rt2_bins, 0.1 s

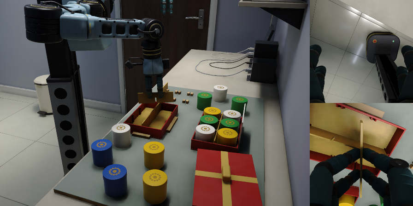R 299 -398 108, 7 0 -100, 9 100 0, 0, tips 19 -7 130, 19 6 131, -19 6 130, -19 -7 130. L 413 298 306, 0 0 -100, 0 -100 0, 112, tips 19 66 131, 19 -66 131, -19 -66 131, -19 66 131. Base. Camera 235 -1237 475, 7 90 -43, 100 -7 0

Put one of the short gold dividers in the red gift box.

0 123 119 128 127 127 113 255 128 128 128 128 128 128 128 128 128 128 128 128 128 128 128 128 128 128 0 128 128 128 128 128 128 128 128 128 128 128 128 128 128 128
